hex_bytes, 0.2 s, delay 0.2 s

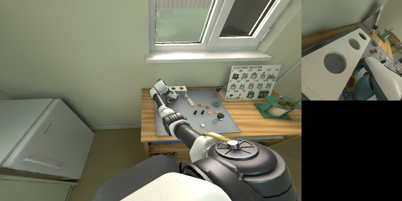R 171 661 589, 1 100 0, 98 -1 22, 49, tips 15 15 124, 24 79 125, 6 79 125, -10 40 65, -21 39 59. Base. Head -25 48. Camera 1542, 0 74 67, 100 0 0

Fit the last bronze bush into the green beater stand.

80080080080080080098F8007D88018007D98008007D6800800800800800800800800800800800800
